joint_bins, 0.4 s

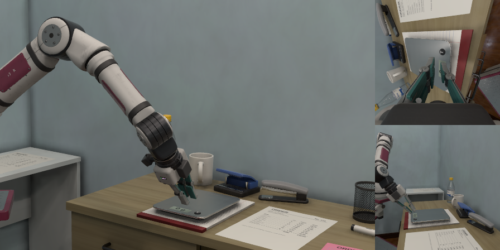R joints 111 44 -17 90 61 58 -27, 132 -590 836, 43 -42 -80, -56 57 -60, 13. Torso joints 282. Camera -1335 -274 1291, 96 -21 -17, -21 -98 2

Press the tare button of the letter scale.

96 144 101 87 83 134 189 0 128
